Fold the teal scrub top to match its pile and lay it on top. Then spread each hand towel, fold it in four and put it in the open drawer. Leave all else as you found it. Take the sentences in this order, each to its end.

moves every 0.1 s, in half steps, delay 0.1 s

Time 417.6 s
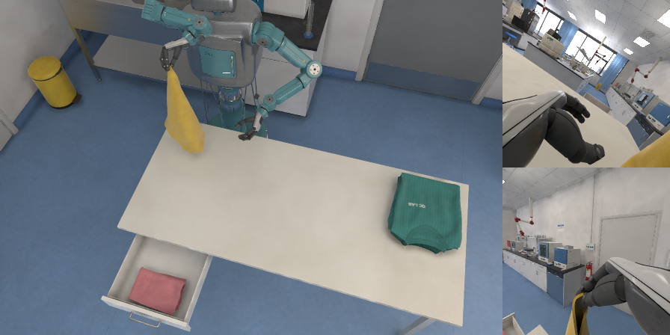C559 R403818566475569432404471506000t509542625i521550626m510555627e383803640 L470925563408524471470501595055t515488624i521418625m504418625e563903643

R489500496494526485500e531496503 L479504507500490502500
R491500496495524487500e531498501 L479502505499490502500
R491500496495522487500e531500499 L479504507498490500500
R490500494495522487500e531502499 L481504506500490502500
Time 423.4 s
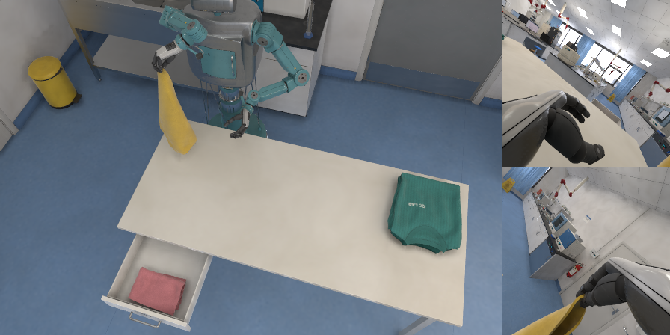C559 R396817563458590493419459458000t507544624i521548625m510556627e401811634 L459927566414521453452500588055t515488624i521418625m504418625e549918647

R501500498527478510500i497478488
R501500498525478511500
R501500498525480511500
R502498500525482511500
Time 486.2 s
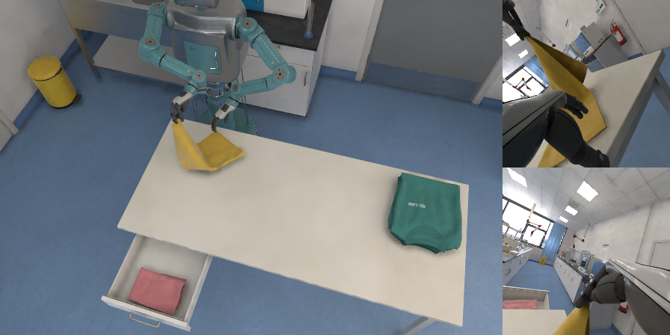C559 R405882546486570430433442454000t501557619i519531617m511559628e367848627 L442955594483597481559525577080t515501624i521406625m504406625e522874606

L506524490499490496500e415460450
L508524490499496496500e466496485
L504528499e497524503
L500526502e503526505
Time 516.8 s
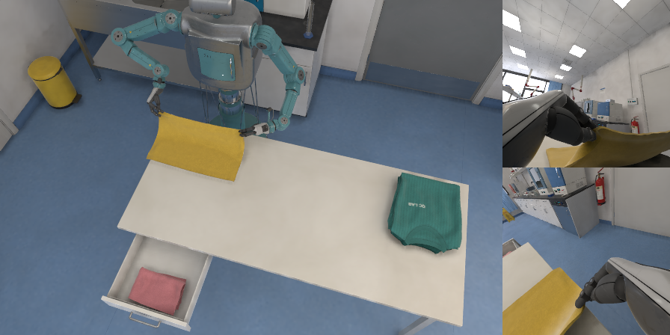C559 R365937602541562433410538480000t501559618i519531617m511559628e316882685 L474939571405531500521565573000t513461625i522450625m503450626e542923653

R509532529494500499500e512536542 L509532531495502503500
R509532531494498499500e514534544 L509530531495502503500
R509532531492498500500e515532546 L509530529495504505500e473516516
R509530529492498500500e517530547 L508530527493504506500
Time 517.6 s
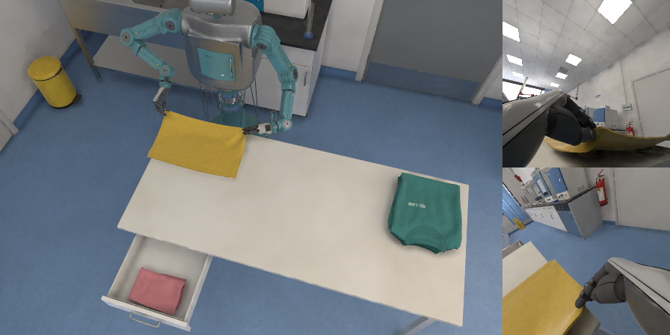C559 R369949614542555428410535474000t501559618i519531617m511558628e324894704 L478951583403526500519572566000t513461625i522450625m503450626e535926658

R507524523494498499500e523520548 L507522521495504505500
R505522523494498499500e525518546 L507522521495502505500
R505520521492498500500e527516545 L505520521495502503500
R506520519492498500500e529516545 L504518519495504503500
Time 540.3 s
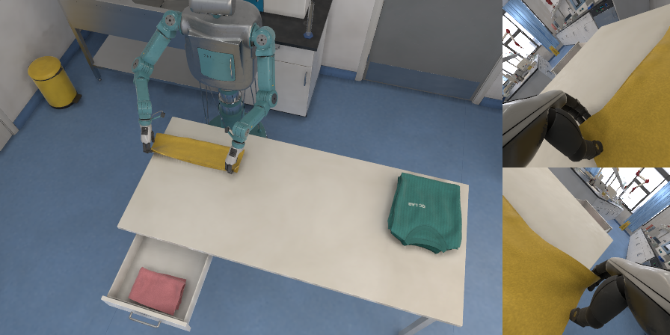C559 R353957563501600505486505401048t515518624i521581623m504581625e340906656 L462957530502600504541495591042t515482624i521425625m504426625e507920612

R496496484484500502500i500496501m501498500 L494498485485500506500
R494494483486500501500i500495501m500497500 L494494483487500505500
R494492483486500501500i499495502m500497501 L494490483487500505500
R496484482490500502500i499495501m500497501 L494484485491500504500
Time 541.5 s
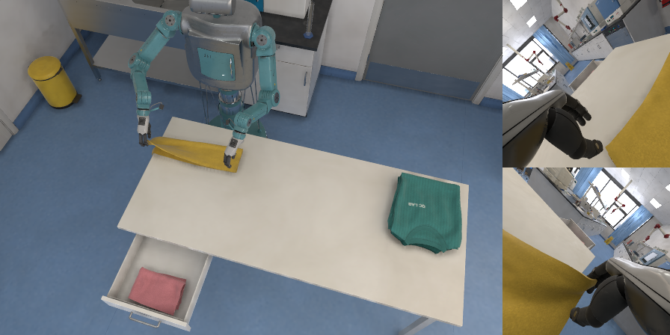C559 R352937561497599485486485402039t515519624i521573626m504574626e335904661 L461937529494599486541515590041t516481625i521425626m504426625e510921613

R520438567488500501500 L520438567489500505500
R521448571486500501500i500500499 L521448571489500507500
R520460567488500503500e472484556 L520460567489500505500
R512478542494500501500 L512478544493500504500
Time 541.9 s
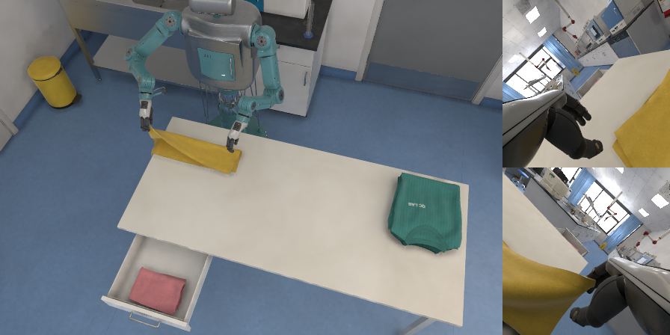C559 R357923576496597474486474404039t515519624i521573625m504574626e327901676 L466923544489597477540525588041t516481625i521425626m504425625e518925623

R506494515m501501499
Ri500501501
R500500498500500500500m499500500
Rm499500500
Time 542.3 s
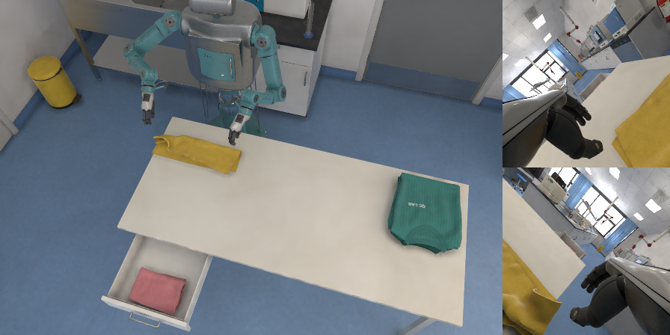C559 R358921580496596473486473405040t515519624i521574625m505575625e326900677 L467921547488596475539528588041t516481625i521425626m504425625e519926625

hold
hold
hold
hold
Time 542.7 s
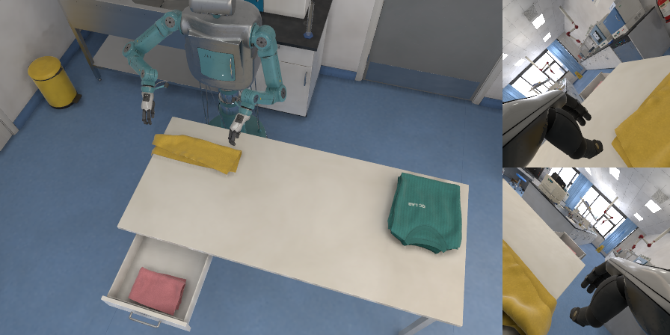C559 R358921580496596473486472405040t515519624i521574626m504575625e326900677 L467921547488596475539528588041t516481625i521425626m504425625e519926625

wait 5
B500497502
B499490507
B499479514
B498468522
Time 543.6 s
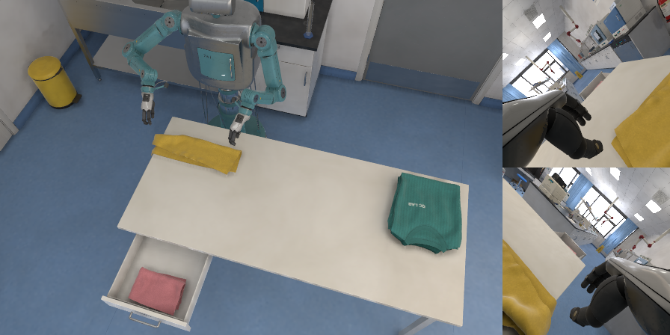C559 R357921579496596473487473405040t515519624i521574626m504575625e322900676 L466921548489596475538528588041t516481625i521425626m504425625e516926628

B498458530
B498449536
B498443541
L498500500 B499438544
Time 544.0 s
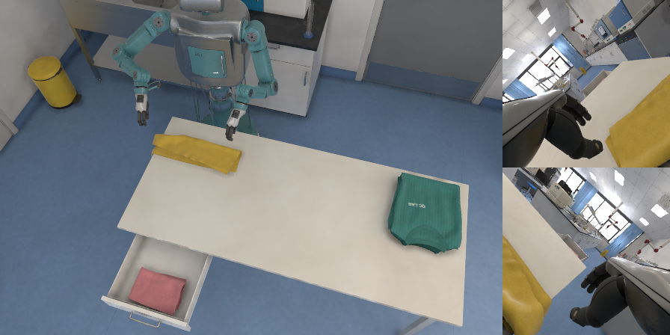C559 R349921577499596473497472404040t515519624i521574626m504575625e304900669 L461921557491596474530528591041t516481625i521425626m504425625e501926641

B499435546
B498435546
B498437545
B499441542
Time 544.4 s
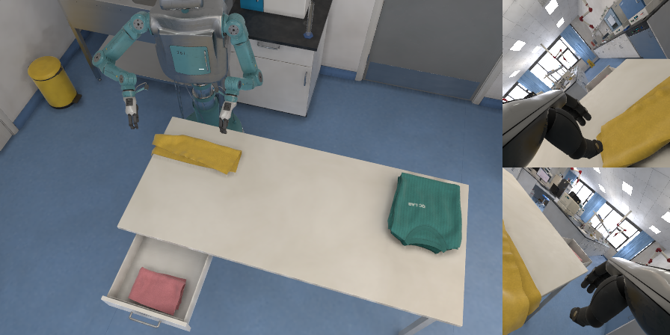C559 R338921572503596473510473404040t515519624i521574626m504575625e280900657 L451921568495596473517528595041t516481625i521425626m504425625e480926657

B499447538
B498455533
R502500501 B498464526
B499474519
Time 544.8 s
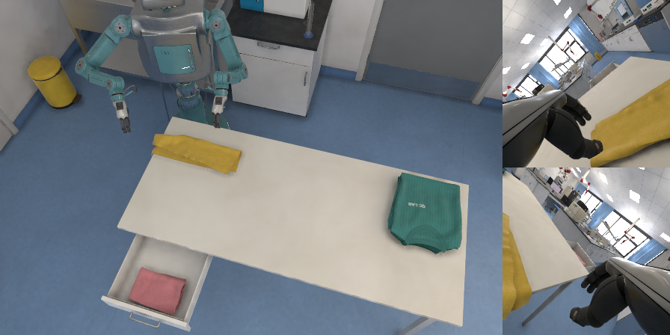C559 R329921567506596473521473406040t515519624i521574626m504575625e264900646 L443921575498596472506528596041t516481625i521425626m504425625e463926667

B499485511
B500494505
B501495506
B502489513
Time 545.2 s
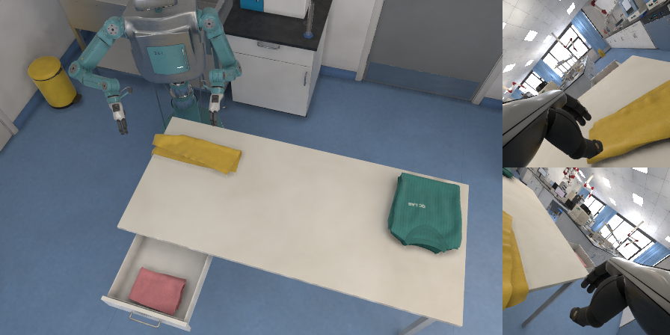C559 R328921565507596473524472407040t515519624i521574626m504575625e261900642 L441921577499596472503528596041t516481625i521425626m504425625e459926668

B502480523
B503473532
B505466540
B507460547
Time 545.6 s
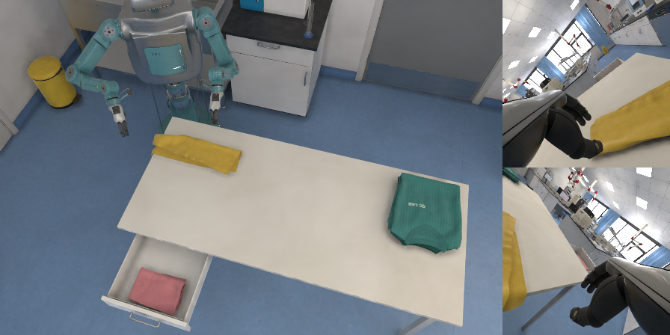C559 R329921561508596474529472408040t515519624i521574626m504575625e258900634 L441921580501596472497528596041t516481625i521425626m504425625e453926672

B508455553
B509450559
B510445565
B511442571
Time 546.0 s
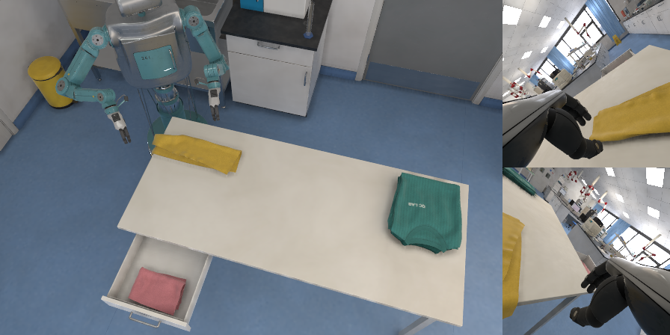C559 R333921550512596475544472414040t515519624i521574626m504575625e250900611 L440921586505596473482528594041t516481625i521425626m504425625e438926679

B512439575
B512436577
B513433579
B514432581
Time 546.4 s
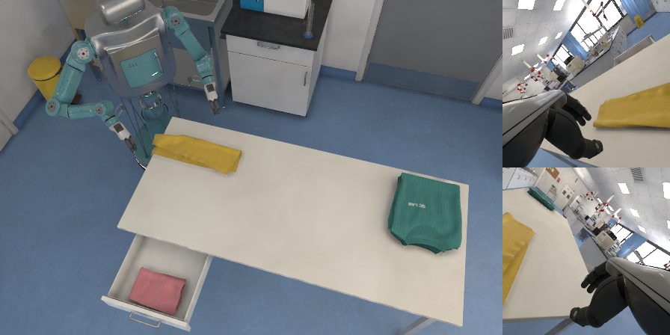C559 R342921534518596479564473428040t515519624i521574626m504575625e248900567 L437921597512596475458528586041t516481625i521425626m504425625e408926686

B514432582
B513433581
B513434580
B513436578
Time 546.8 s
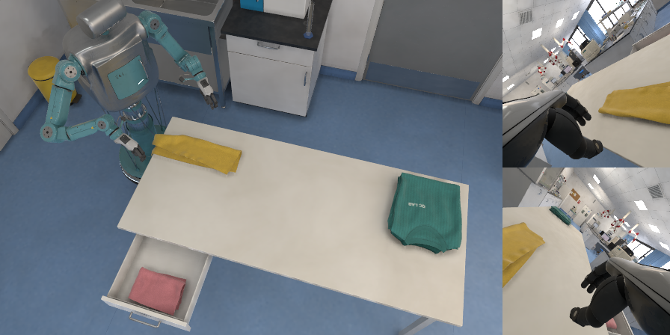C559 R355921521523596484580473446040t515519624i521574626m504575625e255900530 L431921605518596478438528573041t516481625i521425626m504425625e381926685

B512439574
B511442570
B510445566
B509450560
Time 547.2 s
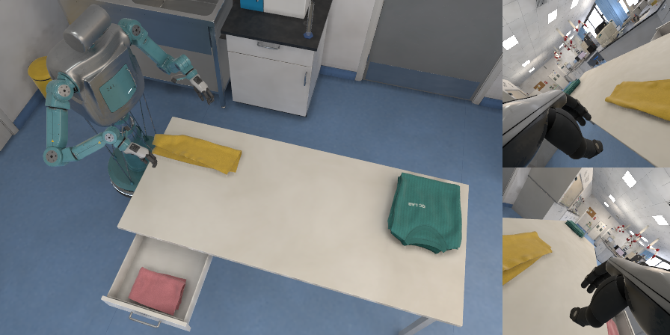C559 R368921514525596489589473463040t515519624i521574626m504575625e266900507 L426921611522596482425528560041t516481625i521425626m504425625e364926680

B508455554
B507461547
B505467540
B504473532
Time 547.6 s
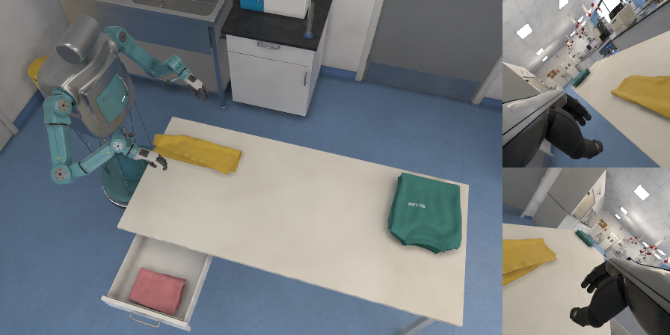C559 R380921509527596494594473480040t515519624i521574626m504575625e283900482 L420921615524596487415528545041t516481625i521425626m504425625e344926671

B503480524
B501487515
B500494507
hold
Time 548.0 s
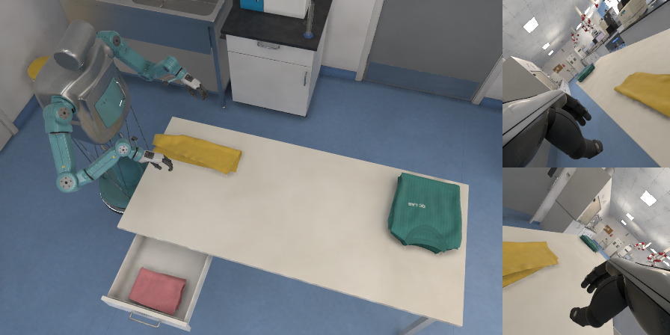C559 R385922507527596496595473486040t515519624i521574626m504575625e287900476 L417921616525596488412528540041t516481625i521425626m504425625e340926669

hold
hold
hold
hold
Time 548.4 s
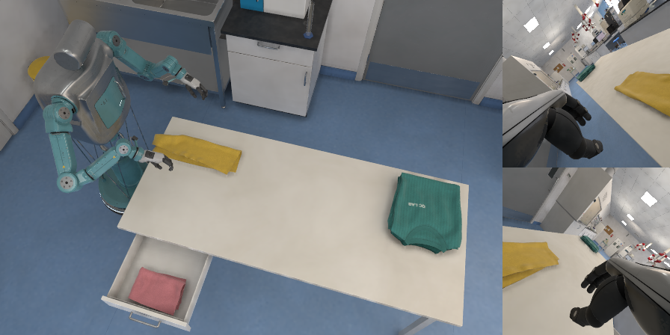C559 R385921508527596496595472486040t515519624i521574626m504575625e288900476 L417921617525596488412528539041t516481625i521425626m504425625e340926668

hold
L479506505497510497500t500501500i500499500m500499500
L457512508494520491500t500502500i500498500m500498500
L447516510491526490500m500498500
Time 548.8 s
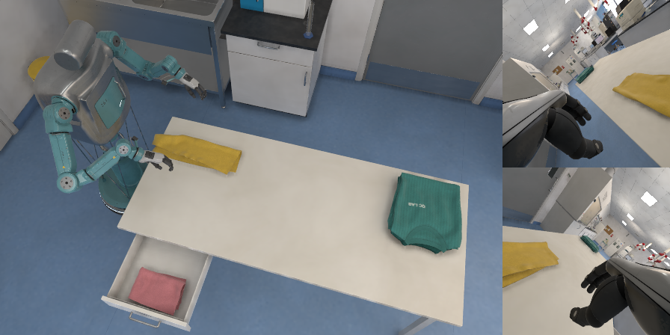C559 R385921508527596496595472486040t515519624i521574626m504575625e287900476 L414922617526595486415530543041t516481625i521425626m504425625e338926670

L446518508491526490500
L448522506492526492500
L450524505492526492500
L450526505492526492500
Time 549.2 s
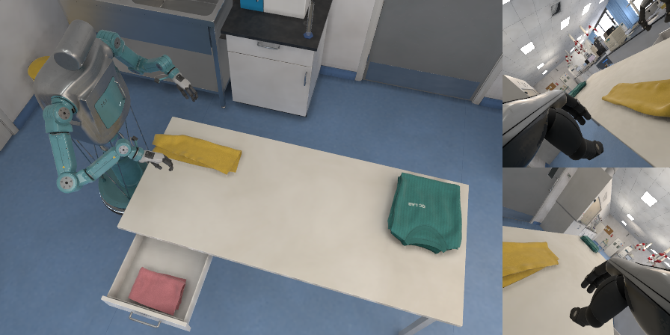C559 R385921508527596496595472486040t515519624i521574626m504575625e287900476 L402927618530592474428540558044t515483625i521423626m504423625e321926684

L449528503491526490500
L449530502490526490500
L449530503490526492500
L451532503492524492500
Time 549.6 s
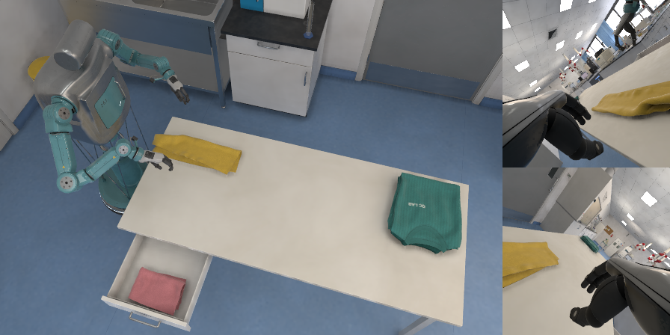C559 R385921508527596496595472486040t515519624i521574626m504575625e287900476 L393932618530588464442547566045t515483625i521423626m504423625e312922693

L451534501491524490500e473458553
L448538498488524491500e482452555
L446542498484522493500e494450553
L446550498484520493500e481474525
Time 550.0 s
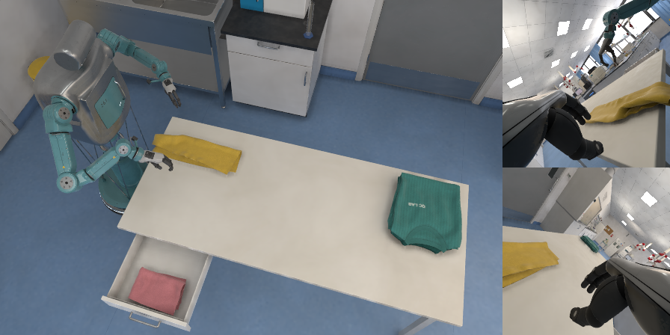C559 R385921508527596496595472486040t515519624i521574626m504575625e288900476 L382939618529583452457556571045t515483625i521423626m504423625e306913705

L448554496484520493500e455512482
L448554489482520492500e436538447
L450552487482520492500e440544436
L455548484482520492500e462538441
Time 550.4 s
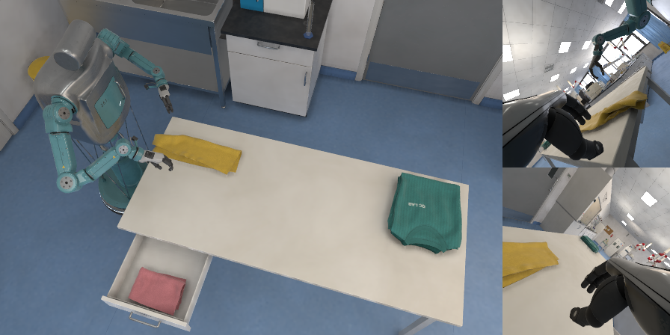C559 R385921508527596496595472486040t515519624i521574626m504575625e287900476 L370950616525575438470567568045t515483625i521423626m504423625e298913703

L461544482484520491500
L468536479488516493500
L474532475493510496500
L477530472496508499500
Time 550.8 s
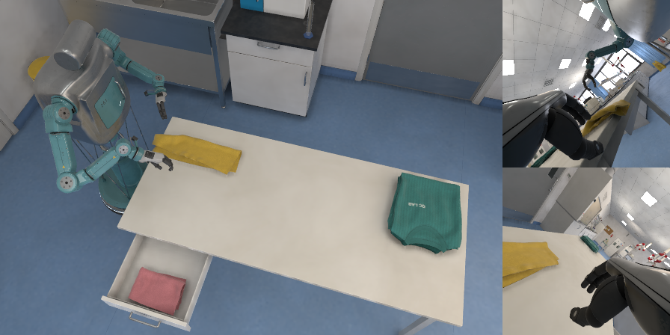C559 R385921508527596496595472486040t515519624i521574626m504575625e287900476 L363958612521566428482575564045t515483625i521423626m504423625e292920692

L479528470496506499500
L480524466496506499500
L482522465496506499500
L483518463496506501500
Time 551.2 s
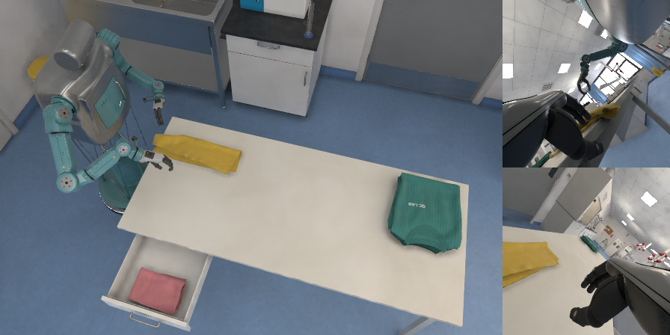C559 R385921508527596496595472486040t515519624i521574626m504575625e287900476 L357964604518563424486578561045t515483625i521423626m504423625e291924684

L489514461498506500500
L494510473498504499500
L498504490
L498500500500500500500
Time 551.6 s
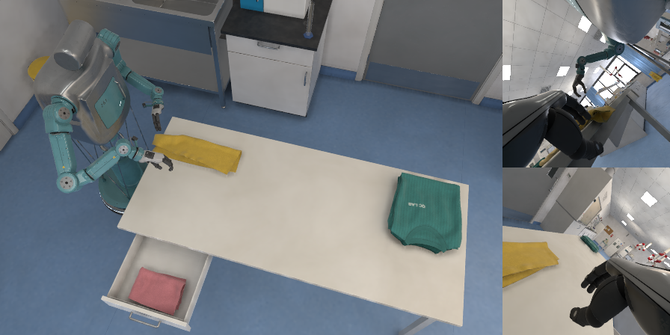C559 R385921508527596496595472486040t515519624i521574626m504575625e287900476 L356966598516561423488579560045t515483625i521423626m504423625e292926680

hold
L500500500
R490502502500496498500t500495500i500505500m500505501
R470504505500490492500
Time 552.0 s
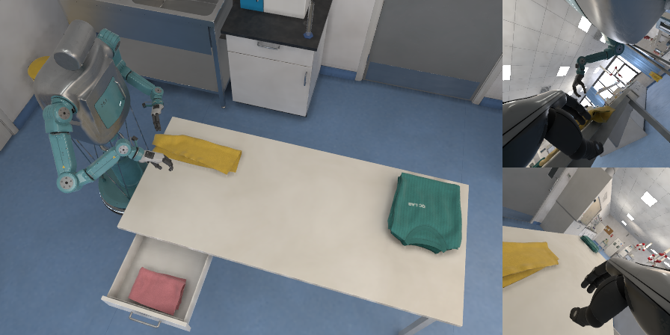C559 R384922508528596496595472487042t515519624i521575626m504576625e287900476 L356966599516562423488579560045t515483625i521423626m504423625e292926681

R455508508501486485500
R448510514502484483500m500501500
R450512516502482483500
R453516517500482484500
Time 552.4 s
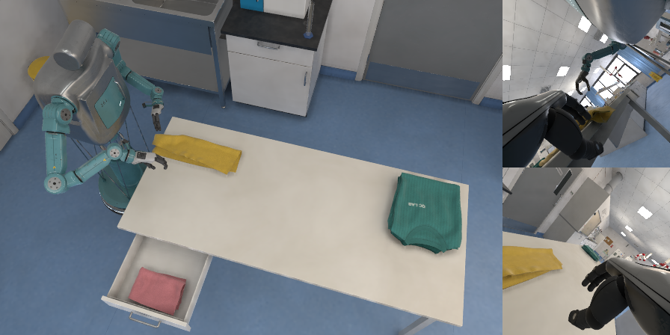C559 R376923510537593500593463496050t515515624i521579626m504579626e275897473 L356966599516561423488579560045t515483625i521423626m504423625e292926681

R453518519501482485500
R454520521501482485500
R455520521500482484500
R457522520500482484500
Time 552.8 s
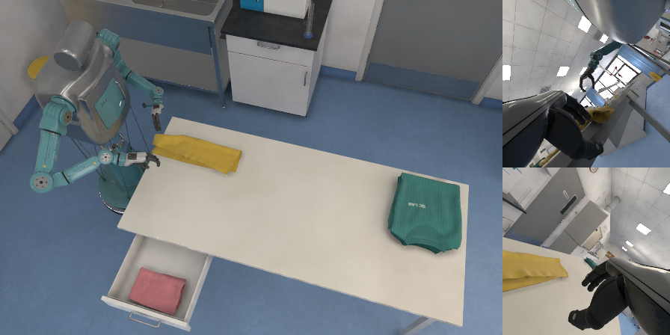C559 R366926514547588506587452508050t515515624i521579626m504579626e262891471 L356966599516561423488579560045t515483625i521423626m504423625e292926681

R458524522503482485500
R458524524503484485500
R460526524502484483500
R460530524504484483500
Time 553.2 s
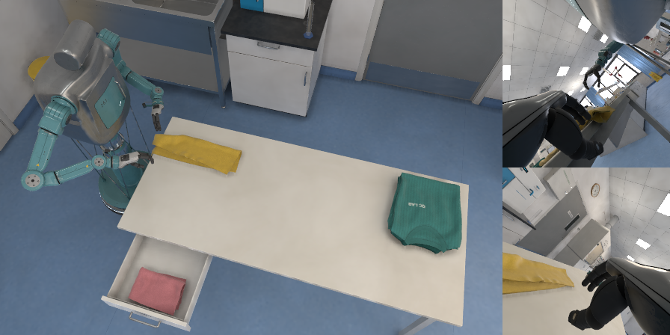C559 R357931520558580514578441519050t515515624i521579626m504579626e247893477 L356966599516562423488579560045t515483625i521423626m504423625e292926681

R459536526506482482500
R455540529508482482500
R456544533508484482500
R459548536508484482500
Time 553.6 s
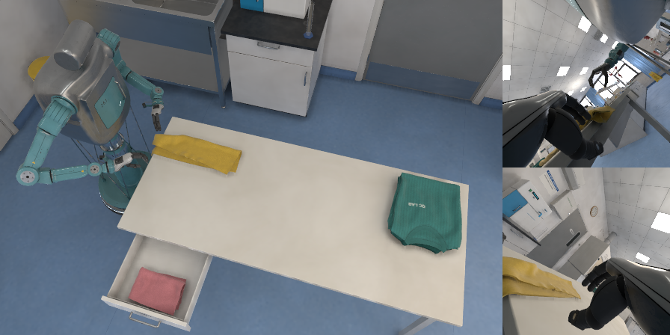C559 R349938526565572524568431524050t515514624i521579626m504579626e237899487 L356966599516562423488579560045t515483625i521423626m504423625e292926681

R464548539510482481500
R468546538510482481500e490542562
R476544536508482482500
R481540535508482482500
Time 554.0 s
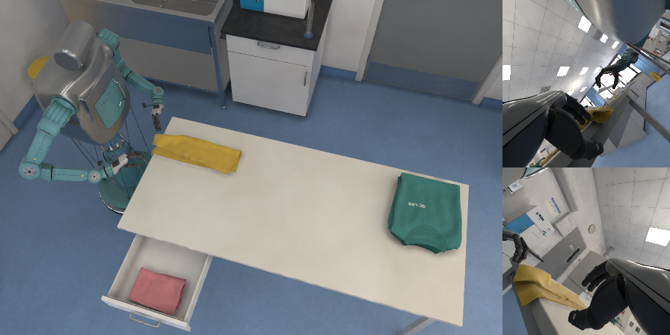C559 R342948534570561537555421527050t515514624i521579626m504579626e232908502 L356966599516562423488579560045t515483625i521423626m504423625e292926681

R489534533508486482500
R493530532507492486500
R497526533506496490500
R499524533504498493500
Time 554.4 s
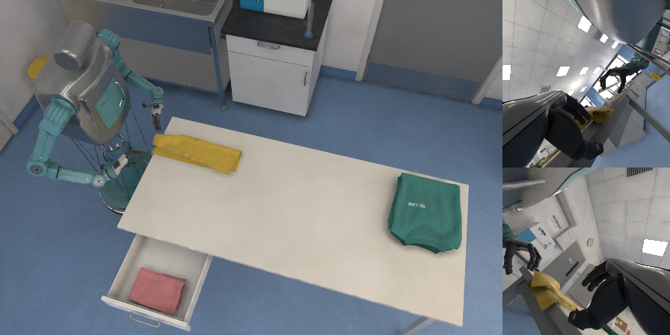C559 R340954542574550546542413527050t515514624i521579626m504579626e235916510 L356966599516562423488579560045t515483625i521423626m504423625e292926681

R499524533505498495500
R499522533504498493500
R501522533504498493500
R501520533504498493500
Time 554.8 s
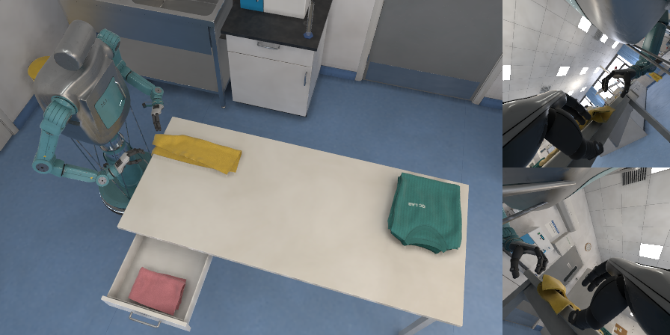C559 R340959550576544549537410524050t515514624i521579626m504579626e239921518 L356966599516562423488579560045t515483625i521423626m504423625e292926681

R503518532504498493500
R504516534504498493500
R504514536506498492500
R504514534506498492500
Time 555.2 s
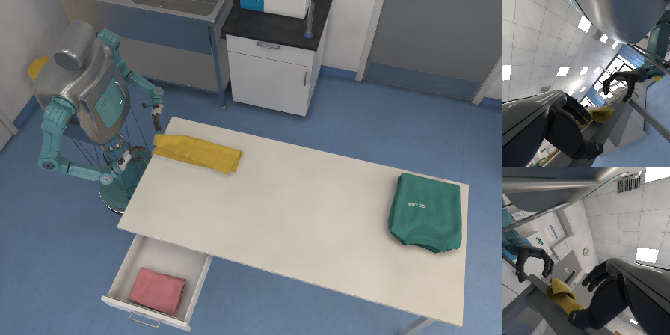C559 R341963557578537551531407521050t515514624i521579626m504579626e243925523 L356966599516562423488579560045t515483625i521423626m504423625e292926681

R504510528
R501504514501500498500
hold
R500500500
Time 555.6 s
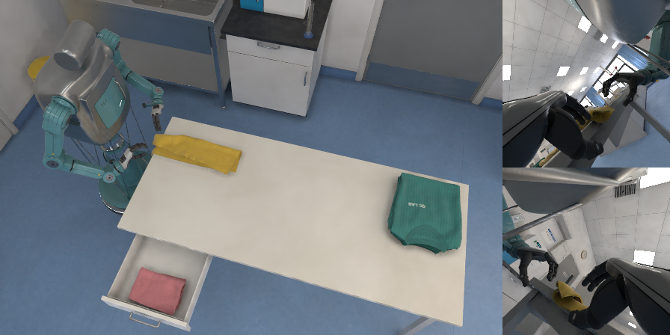C559 R341964561578534552528406519050t515514624i521579626m504579626e245926526 L356966599516562423488579560045t515483625i521423626m504423625e292926681

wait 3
R513500513
R527500527
R530498534
R528498533
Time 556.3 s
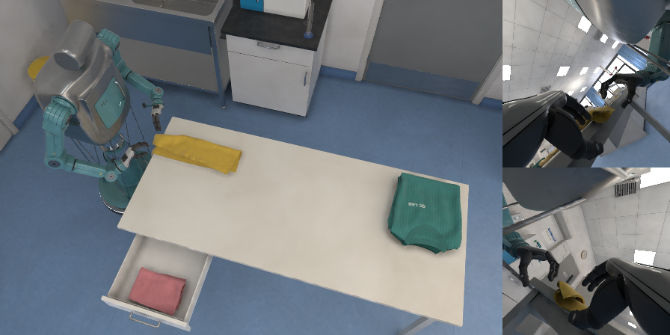C559 R344964563578534552528406519050t515514624i521579626m504579626e246927527 L356966599516562423488579560045t515483625i521423626m504423625e292926681

R525496529
R523496528
R518496527
R516498525
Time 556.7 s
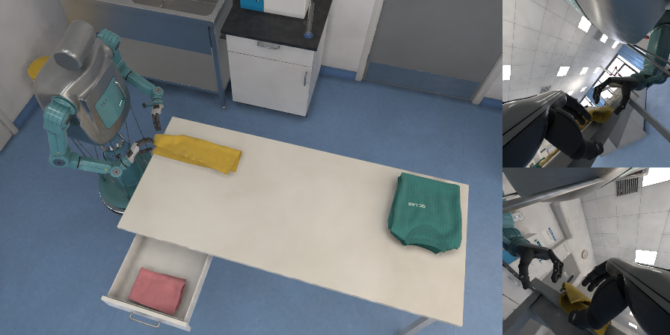C559 R349963570578534552528406519050t515514624i521579626m504579626e250929531 L356966599516562423488579560045t515483625i521423626m504423625e292926681

R514498524e513504501
R513496520e512502497
R511496514
R509494512
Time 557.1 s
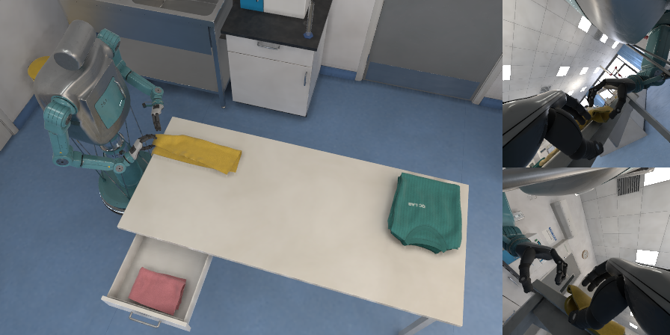C559 R353962575578534552528406519050t515514624i521579626m504579626e253930532 L356966599516562423488579560045t515483625i521423626m504423625e292926681

R508490508
R507486503
R504482501
R504480501
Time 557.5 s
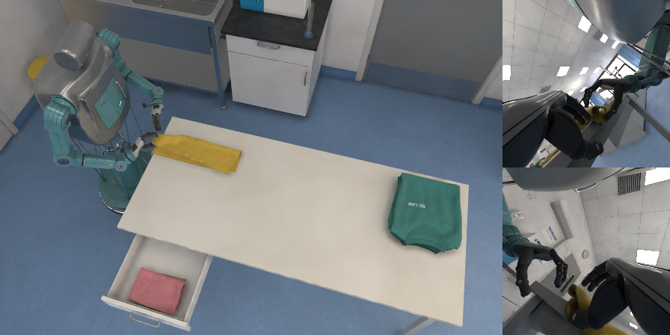C559 R354960576578534552528406519050t515514624i521579626m504579626e253930532 L356966599516562423488579560045t515483625i521423626m504423625e292926681

R504480499
R504484499
R504486499
R502488500
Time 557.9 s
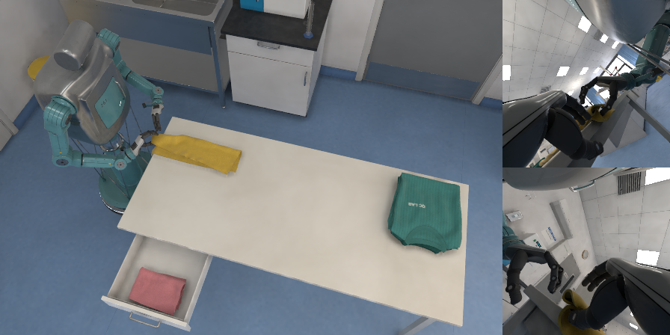C559 R355956576578534552529406519050t515514624i521579626m504579626e252930531 L356966599516562423488579560045t515483625i521423626m504423625e292926681

R502488500
R502490500
hold
hold
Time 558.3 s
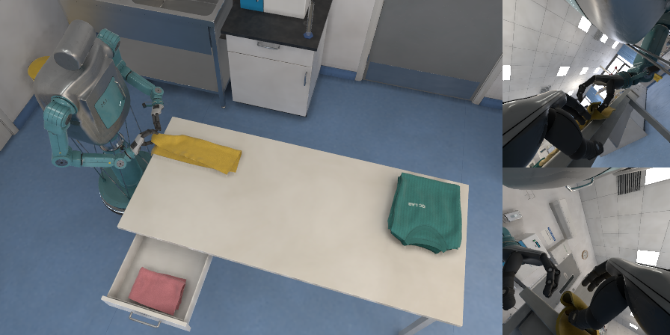C559 R356954576578534552528406519050t515514624i521579626m504579626e252929530 L356966599516562423488579560045t515483625i521423626m504423625e292926681

R500500498
hold
hold
R499500496t500502500i500498500m500498500
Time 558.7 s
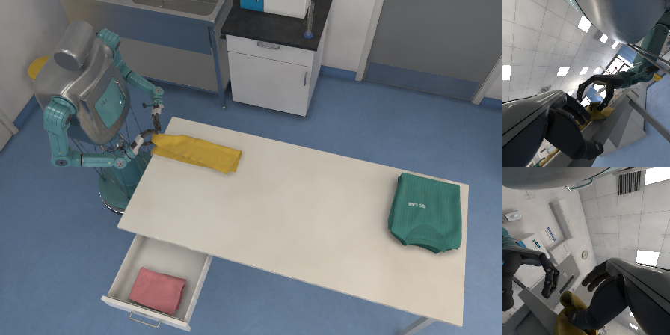C559 R356954576578534552528406519050t515514624i521579626m504579626e252929530 L356966599516562423488579560045t515483625i521423626m504423625e292926681

R500502490t500505500i500495500m500494500
R499502486t500505500i500494500
R498502484t500505500i500494500m500494500
R499504486t500504500i500495500m500496500
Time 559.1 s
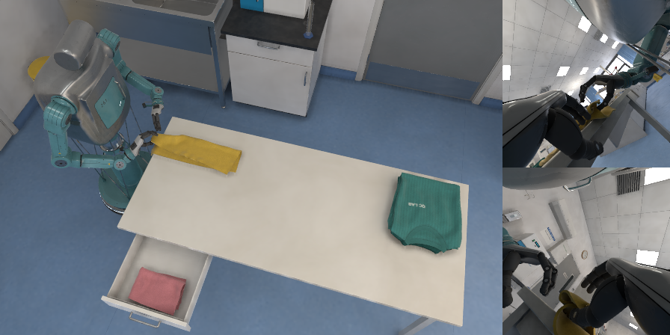C559 R355954573578534552528406519039t515519624i521573626m504573626e251929529 L356966599516562423488579560045t515483625i521423626m504423625e292926681

R501504487t500504500
R504502489t500505499i500495499m500498499
R504500493t500501500i500500499m500499500
Rt500501500i500501500
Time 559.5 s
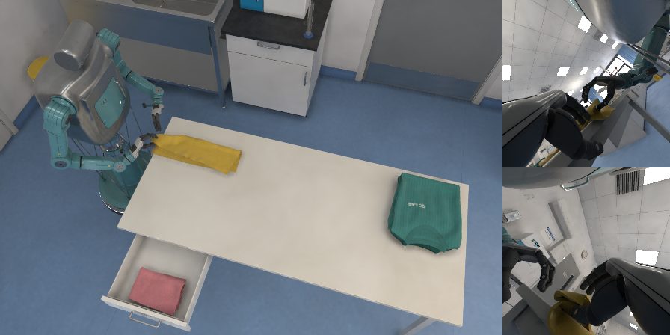C559 R356955571578534552528406519031t516524624i521568625m504570625e252929528 L356966599516562423488579560045t515483625i521423626m504423625e292926681

R500500498
hold
hold
hold
R496496499
